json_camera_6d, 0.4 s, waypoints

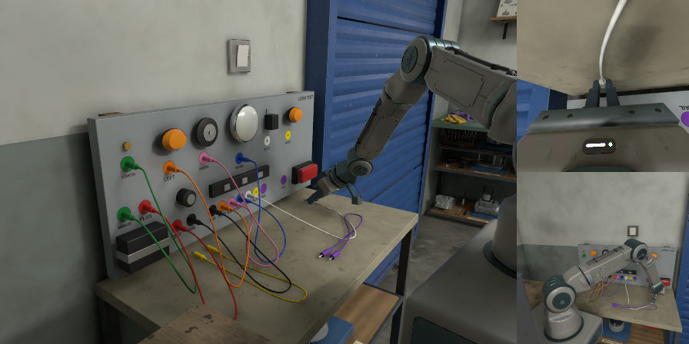R 177 89 1227, -51 54 67, -69 21 -69, 11. Base. Camera 453, 0 -96 -29
{"arm": {"position": [0.177, 0.089, 1.227], "rotation": [0.516, 0.815, -0.263, -0.689, 0.212, -0.693], "gripper": 0.011}, "base": [0.000, 0.000, 0.000]}

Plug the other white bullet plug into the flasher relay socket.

{"arm": {"position": [0.180, 0.046, 1.202], "rotation": [0.516, 0.815, -0.264, -0.689, 0.212, -0.693], "gripper": 0.000}, "base": [0.000, 0.000, 0.000]}
